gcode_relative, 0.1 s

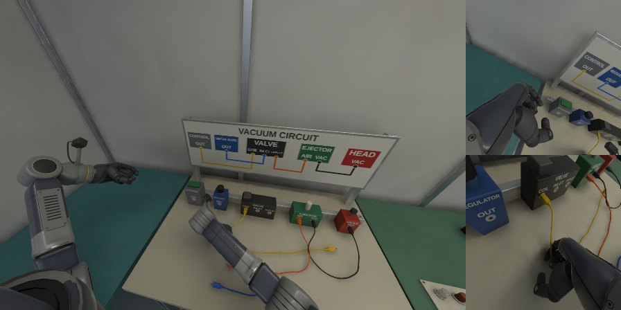R 445 160 7, 5 39 -92, 38 -86 -35, 15, tips 17 26 106, 17 68 109, 6 44 74, -10 40 66, -21 40 59. L 471 463 274, 25 -78 -57, -83 -48 28, 15, tips 17 -26 106, 17 -68 108, 6 -43 74, -10 -40 66, -21 -39 60. Base. Camera 120 21 681, 80 17 -57, 21 -98 0

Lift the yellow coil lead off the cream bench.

T1 G91 G1 X-0.4 Y2.7 Z0.4 A0.0 B0.0 C0.2 S14.7
